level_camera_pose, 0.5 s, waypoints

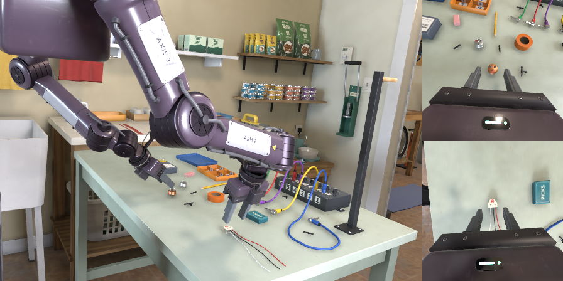R 97 393 910, -21 94 27, 79 0 62, 46. L -120 393 1149, 55 68 48, 66 0 -75, 52. Base. Camera 448, 2 20 98, 100 -8 0
R524598478479594527579500562046 L470598537555568548566500425052 B500500500

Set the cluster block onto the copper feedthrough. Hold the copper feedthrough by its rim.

R522608480479594527578500562046 L475608541555568548566500425052
